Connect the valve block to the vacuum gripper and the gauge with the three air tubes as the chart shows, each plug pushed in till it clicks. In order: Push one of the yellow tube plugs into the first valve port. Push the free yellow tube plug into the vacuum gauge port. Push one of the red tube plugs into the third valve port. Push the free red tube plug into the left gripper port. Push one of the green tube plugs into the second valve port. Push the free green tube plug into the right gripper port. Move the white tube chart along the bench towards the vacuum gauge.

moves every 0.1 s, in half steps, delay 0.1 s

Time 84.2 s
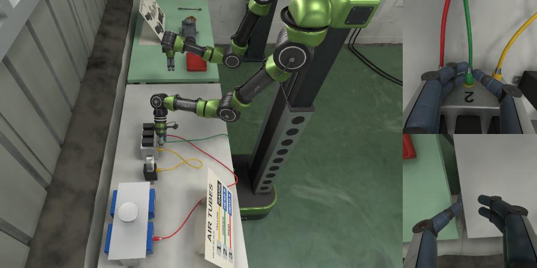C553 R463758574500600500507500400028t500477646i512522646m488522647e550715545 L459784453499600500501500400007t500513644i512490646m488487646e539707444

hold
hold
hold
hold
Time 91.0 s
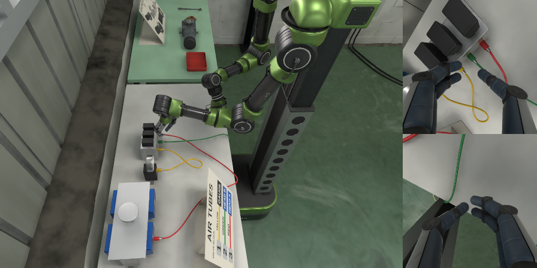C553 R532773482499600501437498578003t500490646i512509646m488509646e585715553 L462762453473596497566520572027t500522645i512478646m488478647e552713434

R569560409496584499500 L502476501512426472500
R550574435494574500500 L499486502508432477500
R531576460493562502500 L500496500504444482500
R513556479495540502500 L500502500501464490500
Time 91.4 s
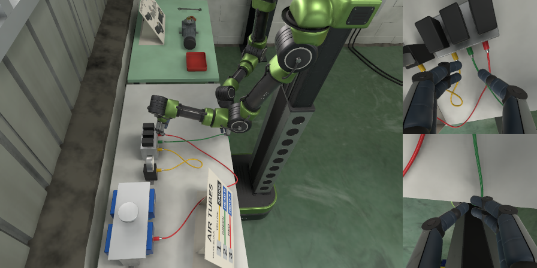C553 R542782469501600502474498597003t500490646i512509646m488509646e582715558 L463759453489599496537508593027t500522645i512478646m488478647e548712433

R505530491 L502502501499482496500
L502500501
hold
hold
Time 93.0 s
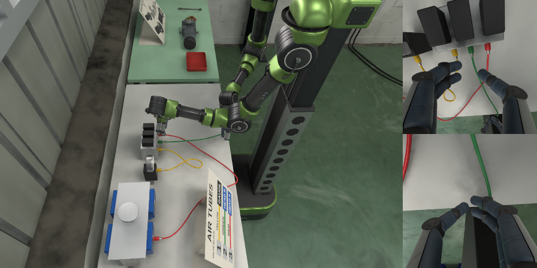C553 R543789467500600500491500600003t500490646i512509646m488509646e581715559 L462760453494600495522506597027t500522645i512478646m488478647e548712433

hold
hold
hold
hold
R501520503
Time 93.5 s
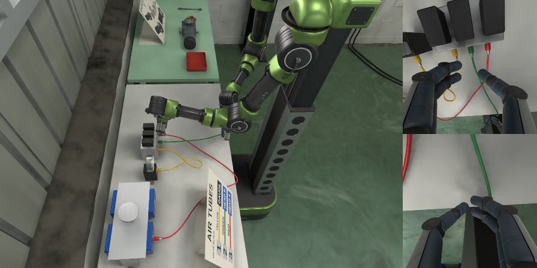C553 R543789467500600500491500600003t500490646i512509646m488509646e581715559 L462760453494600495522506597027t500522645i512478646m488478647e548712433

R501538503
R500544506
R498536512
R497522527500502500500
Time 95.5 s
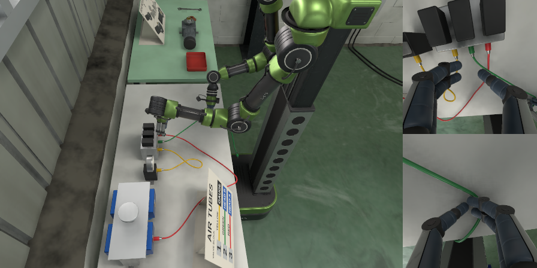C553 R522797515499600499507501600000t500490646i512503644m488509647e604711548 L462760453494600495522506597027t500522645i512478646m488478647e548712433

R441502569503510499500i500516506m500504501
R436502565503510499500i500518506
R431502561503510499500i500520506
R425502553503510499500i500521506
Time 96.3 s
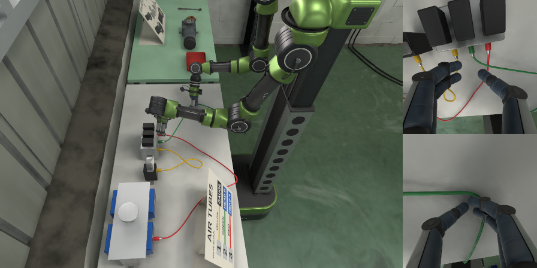C553 R497797532500600499516501599003t500490646i512508646m488512647e584716540 L462760453494600495522506597027t500522645i512478646m488478647e548712433

R414500530502508501500i500521505
R411500525502508501500i500518504
R408500522500510500500
R408500517500510500500i500517504
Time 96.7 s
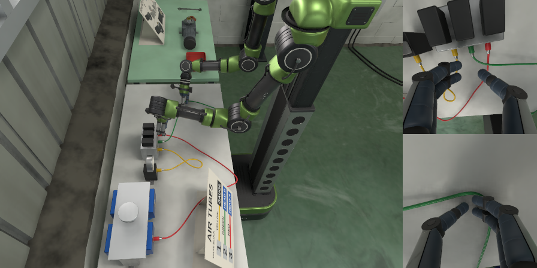C553 R483797536500600499521501598005t500490646i512512647m488510647e571717542 L463760453494600495522506597027t500522645i512478646m488478647e548712433

R407500513502510501500i500516504
R407500506502510501500
R406500502502510501500i500515504
R406500496500508500500
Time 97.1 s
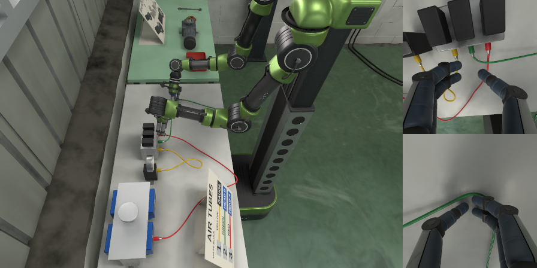C553 R467797537500600499526501597004t500490646i512512647m488510647e556716544 L462760453494600495522506597027t500522645i512478646m488478647e548712433

R408500490500508500500
R405500487502508501500i500514503
R408500486502510501500i500513503
R410500484502508501500i500512503
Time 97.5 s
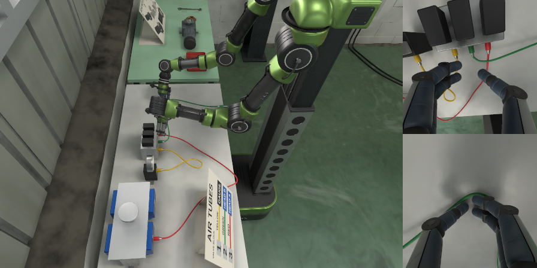C553 R454797535500600499530500595005t500490646i512512647m488510647e540712545 L463760453494600495522506597027t500522645i512478646m488478647e548712433

R419498485499508502500
R430498489499506502500i500511503
R444498491501506503500
R463498498i500510503
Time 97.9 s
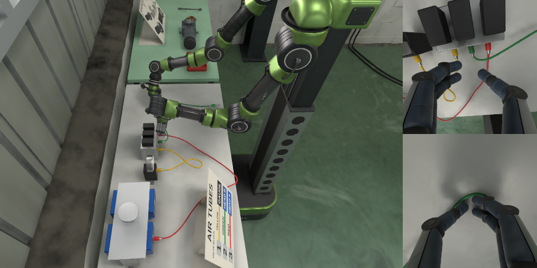C553 R440797532501600499534501594005t500489646i512512647m488510647e525704544 L462760453494600495522506597027t500522645i512478646m488478647e548712433

R478498501i500510503
Rt500501499i500509503
hold
Ri500509503
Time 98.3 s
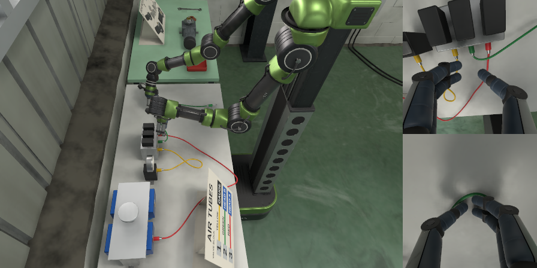C553 R437797531500600500535500594006t500488646i512511647m488510647e519701544 L463760453494600495522506597027t500522645i512478646m488478647e548712433

Rt500502499i500509503
R495498502500502500500i500508503 L508502513
R491498495498502499500t500503499 L523506531500496500500
R487498487496502501500i500508503 L543514559501492498500
R487498483496500501500i500507503 L563522587501488498500
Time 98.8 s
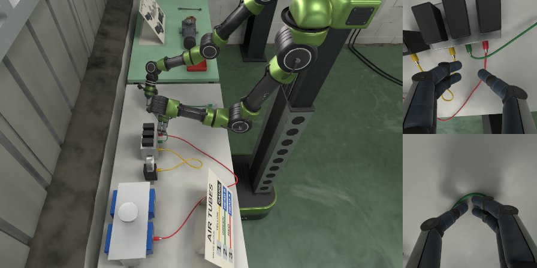C553 R436797530500600499535501594005t500489645i512511647m488510647e518700544 L464760456494600495521506598027t500522645i512478646m488478647e549712434

R488500479496500501500 L578528607501488496500
R487500477496500501500i500505502 L587532616501486496500
R490500480496500501500 L589532619501484496500
Rt500500501i500503502 L589532619501484496500
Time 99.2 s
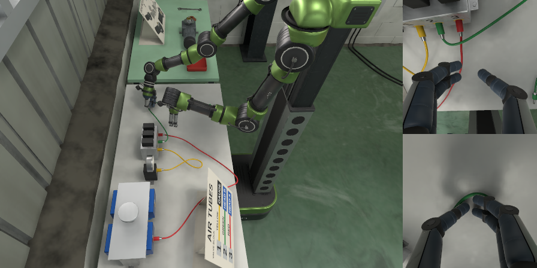C553 R434797527500600496535504593004t500491645i512513648m488510647e515698544 L477765474496600494513506599027t500522645i512478646m488478647e558715436

R499502491498500499500t500499501i500502501 L589532619501484496500
Ri500501501 L589532619501484496500
Rt500498501i500500501 L588532619501484496500
Ri500499500 L588532619501484496500
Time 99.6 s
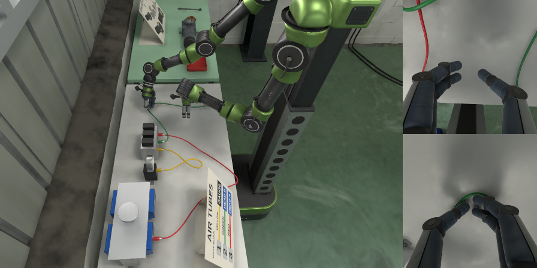C553 R433797526500600495536504593004t500491645i512513648m488510647e513696543 L492771494499600494504506600027t500522645i512478646m488478647e566716438

L588534619501486496500
Rt500499500i500499500 L588536619501486496500
Rt500499500 L587540618503484497500
Ri500499500 L585546616503484497500
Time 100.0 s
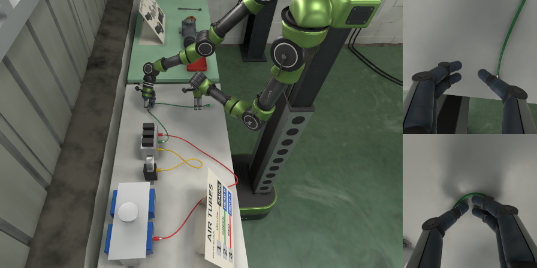C553 R433797526500600495535504593005t500489646i512511647m488510647e512696543 L504776511502600493496507600027t500522645i512478646m488478647e569716440

R503498497 L577548602503486497500
L564546585501488496500
Rt500500499 L546536558
L527522532
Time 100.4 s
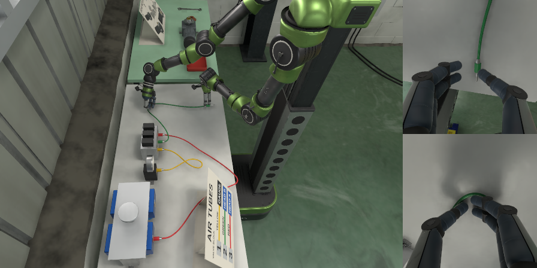C553 R433797526500600495535505593004t500489646i512510647m488510647e513696543 L518785531505600494487507599027t500522645i512478646m488478647e568715446

hold
hold
hold
hold
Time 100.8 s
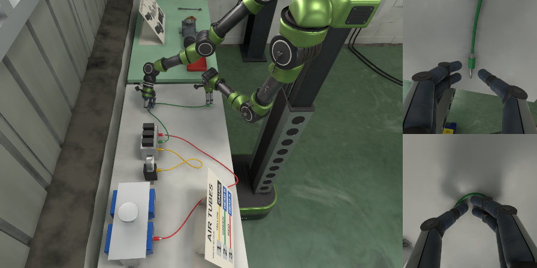C553 R433797526500600495535505593004t500489645i512509647m488510647e513696543 L521787534505600494486506599027t500522645i512478646m488478647e567715449

L494514498500496500500
Rt500501501i500501500 L490530499502494501500
L488544498502492501500
L491548497502492501500
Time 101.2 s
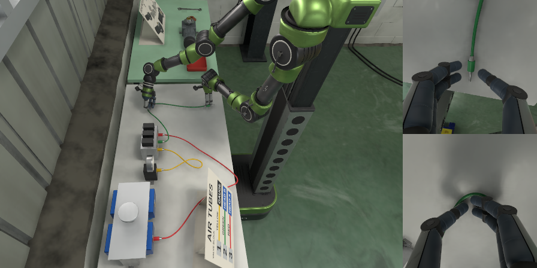C553 R433797526500600495535505593004t500489646i512509647m488510647e513696543 L519790534505600495484506599027t500522645i512478646m488478647e567715449

L494544498
L498536499
L500522500
L503510499500500500500
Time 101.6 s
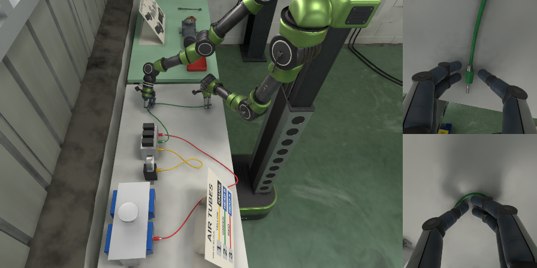C553 R433797526500600495535505593003t500490646i512510647m488510647e512696543 L518797534505600495481506598027t500522645i512478646m488478647e565714451

hold
Lt500502501
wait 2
Lt500497501i500505500m500505500
hold
Lt500496500m500505500
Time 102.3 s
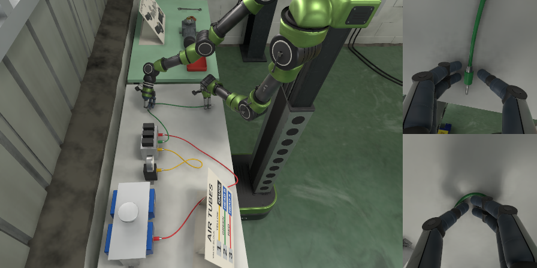C553 R433797526500600495535505593003t500490646i512510647m488510647e512696543 L518797534505600496481505598025t500521645i512479646m488479647e565714451

Lt500495500i500505500m500506500
Lt500495500i500505500m500505500
Lt500495500i500505500m500506500
Lt500495500i500505500m500506500
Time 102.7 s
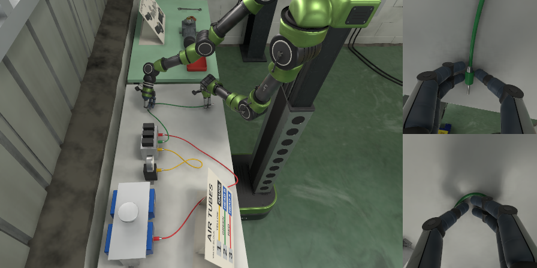C553 R433797526500600495535505593003t500490646i512509646m488510647e512696543 L518797534505600496481505598014t500516645i512485647m488485647e565714451

Lt500501500i500505500m500501499
Li500502500m500500499
Lt500490496i500507497m500510496
Lt500479491i500513494m500518493
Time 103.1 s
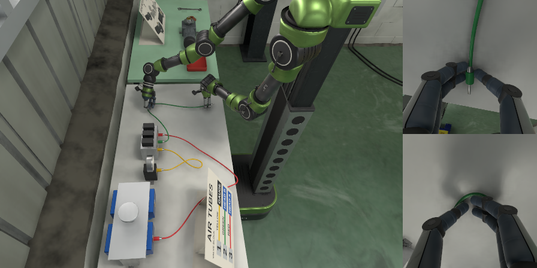C553 R433797526500600495535505593003t500490646i512509646m488510647e512696543 L518797534505600496481505598011t500516645i512489647m488486647e565714451

Lt500472485i500519490m500523489
Lt500474486i500519490
hold
hold
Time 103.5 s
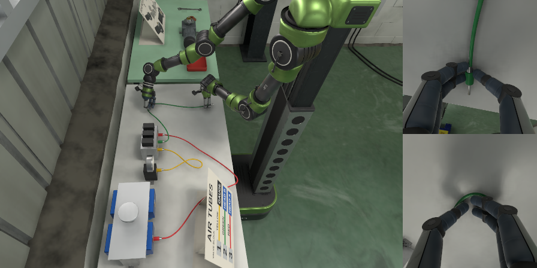C553 R433797526500600495535505593003t500490646i512509646m488510647e512696543 L518797534505600496481505598007t500513644i512490646m488488647e565714452

R504468499
R508438501
R518406510
R528390522502500501500 L504498495
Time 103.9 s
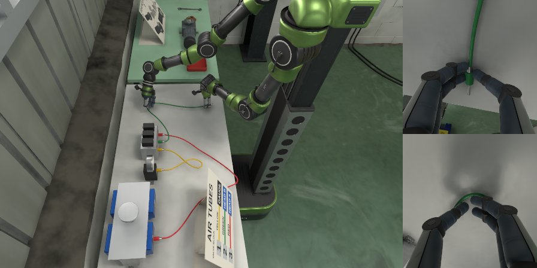C553 R433793526500600495535505593003t500490646i512509646m488510647e517699543 L518797534505600495481505598007t500513644i512490646m488488647e565714452

R541386541504500499500 L504472495500504500500
R551392555i500499500 L501440492500512500500
R556402570507500498500 L493406478503530499500
R561412576 L482390454503548499500
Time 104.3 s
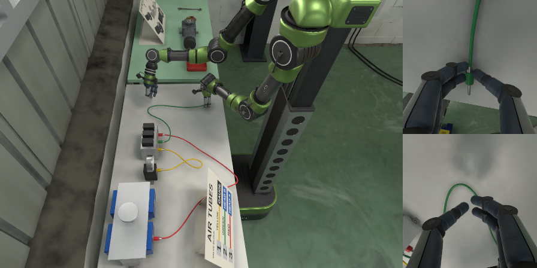C553 R437777530499600496535504594004t500490646i512510647m488510647e530707544 L518795534505600495483506598007t500513644i512490646m488488647e566714450

R557426574506500500500 L469404418503560497500
R548440563 L456432388505568498500
R533462541 L448462368505570498500
R517480518 L443484358505570498500
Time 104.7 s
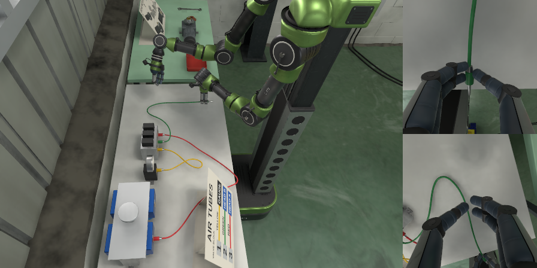C553 R447762544499600499535501594003t500490646i512509647m488510647e539711547 L514778522505600496514504599007t500513644i512490646m488488647e567716444

L441494355503570499500
R504498499501500498500 L442498354503570499500
R503498499 L444498354502566505500
L446498355506560513500
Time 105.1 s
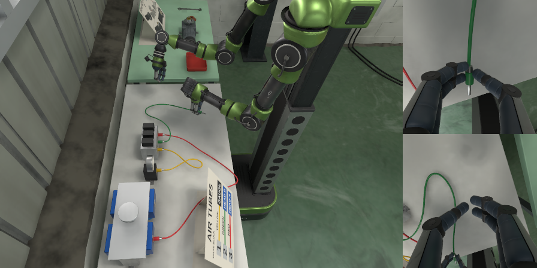C553 R449760547499600499535501594003t500490646i512509647m488510647e540712547 L505776502504600497548501588007t500513644i512490646m488488647e566716440

L448498354506552527500
L449500352504548539500
L449500352497550547500
L451500352490558549500
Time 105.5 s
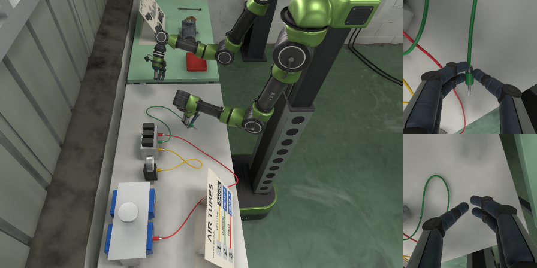C553 R449760547500600500535500594003t500490646i512509647m488510647e540711547 L494776475490599502576506565007t500513644i512490646m488488647e568716435

L456500356479566544500
L460500362471572536500
L467500366464578524500
L473502368461580514500
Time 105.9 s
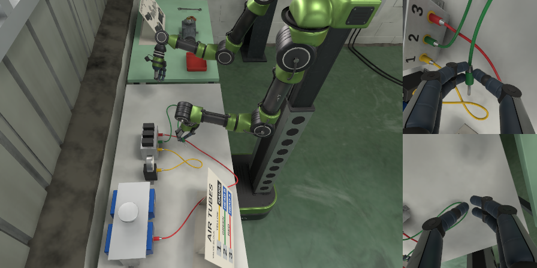C553 R449759547500600500535500594003t500490646i512509647m488510647e540711547 L486776453468595503588529538007t500513644i512490646m488488647e574717432

L479502368460580505500
L484502366459580497500
L488502363461580485500
L488500356465576473500
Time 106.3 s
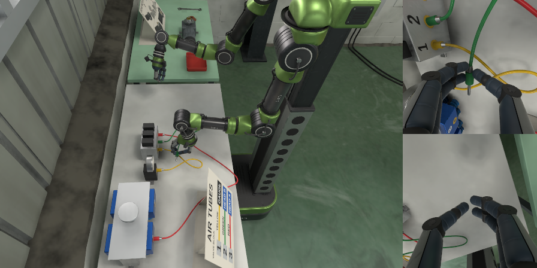C553 R449760547500600500535500594003t500490646i512509647m488510647e540711547 L481776429461592501590539482007t500513644i512490646m488488647e573717431

L488502350471568461500
L485502347478562452500
L486504354487562451500
L487506365492568455500
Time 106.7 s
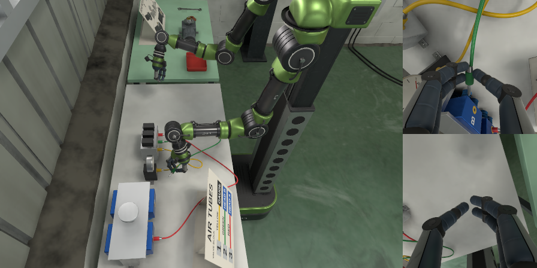C553 R449760547500600500535500594003t500490646i512509647m488510647e540711547 L479777405478598499579517441007t500513644i512490646m488488647e562716429

L492508381495576466500
L494512392496584480500
L497516404497588490500
L497518410499586497500
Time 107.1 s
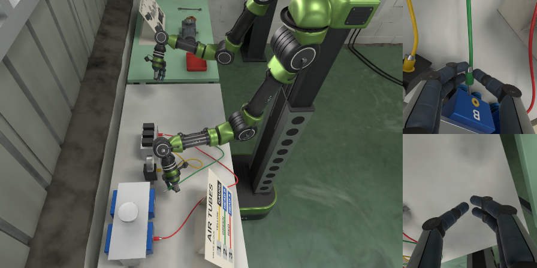C553 R449760546500600500535500594003t500490646i512509647m488510647e540712547 L477779384499600501550501413007t500513644i512490646m488488647e551713423

L495520420498574499500
L496520431497558501500
L496514454497536501500
L498506476
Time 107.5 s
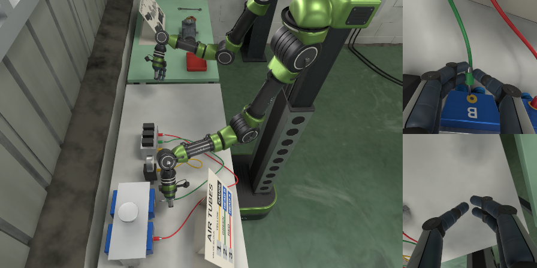C553 R449759547500600500535500594003t500490646i512509647m488510647e540712547 L476782370502600501508501400007t500513644i512490646m488488647e553713420

L501500492
hold
hold
hold
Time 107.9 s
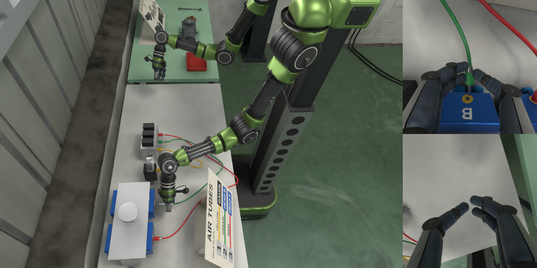C553 R449760546500600500535500594003t500490646i512509647m488510647e540711547 L475783367501600500500500400007t500513644i512490646m488488647e553713419

hold
R502498501
L501500503
hold
L501498503
hold
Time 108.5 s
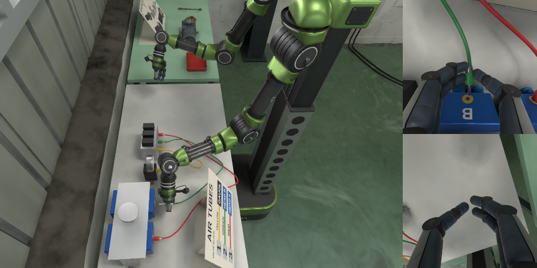C553 R449759547500600500535500594003t500490646i512509647m488510647e540711547 L475783367501600500500500400007t500513644i512490646m488488647e553713420

hold
L496500501500502500500
L491500501501502498500
L487502502
L485500501501502498500
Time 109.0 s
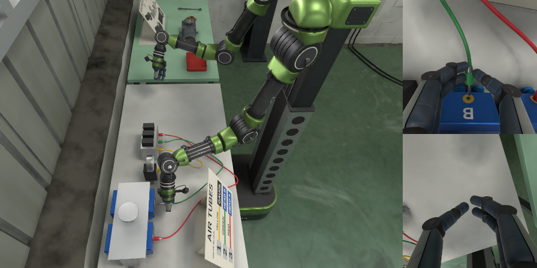C553 R449759547500600500535500594003t500490646i512509647m488510647e540711547 L475783367501600500500500400007t500513644i512490646m488488647e552712419

L485502501501502498500
L484498499
L481498500
L477498499
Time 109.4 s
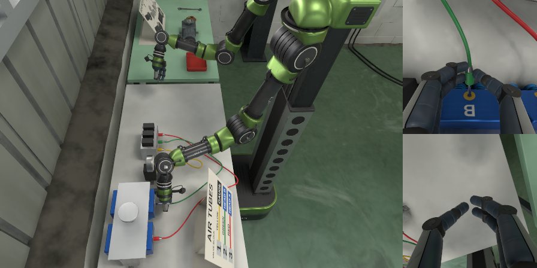C553 R449759547500600500535500594003t500490646i512509647m488510647e540711547 L472784368503600500499501400007t500513644i512490646m488488647e549711418

L473498497
L471498499
L471498499
L466496499
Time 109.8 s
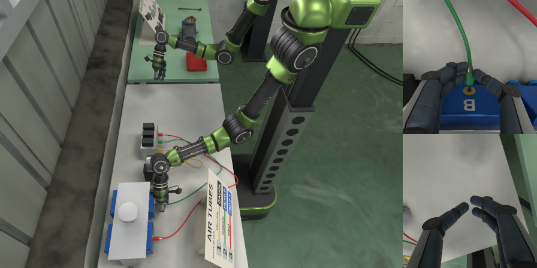C553 R449759547500600500535500594003t500490646i512509647m488510647e540712547 L468784367503600501499501400007t500513644i512490646m488488647e545709417

L468496500
L466494499
L469496498
hold
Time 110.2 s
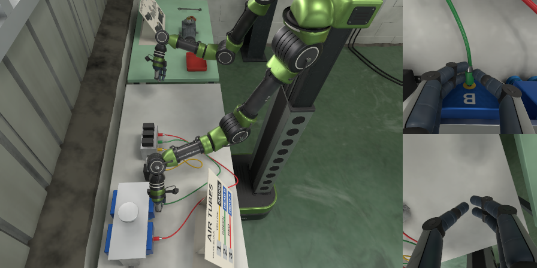C553 R450759547500600500535500594003t500490646i512509647m488510647e540711547 L465784367504600501499501400007t500513644i512489646m488488647e540707416

L496496501
L502496501
L506496500
L508496501
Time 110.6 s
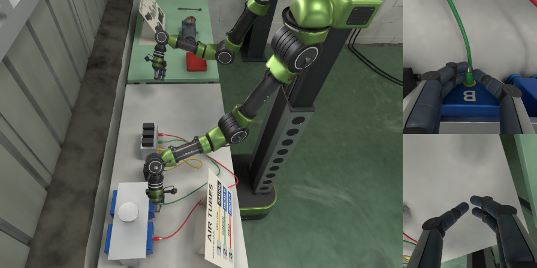C553 R449759547500600500535500594003t500490646i512509647m488510647e540711547 L464784367504600501499501400007t500513644i512489646m488488647e540707415

hold
hold
hold
Li500519491
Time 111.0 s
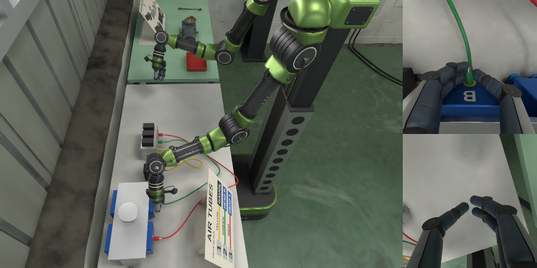C553 R449759547500600500535500594003t500490646i512509647m488510647e540712547 L464784367503600500499501400007t500513644i512490646m488488647e541708416

L506498502t500486493i500510495m500513494
Lt500505499i500492499m500495498
Lt500519502i500483501m500483500
Lt500521502i500480501m500481500
Li500483501m500483501
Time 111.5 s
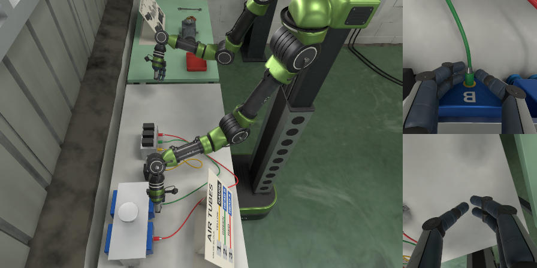C553 R449759547500600500535500594003t500490646i512509647m488510647e540712547 L465784367503600500499501400026t500522645i512480646m488479646e542708416

R502498501 Lt500507500i500491500m500492500
hold
L502494501
L511474499500496500500
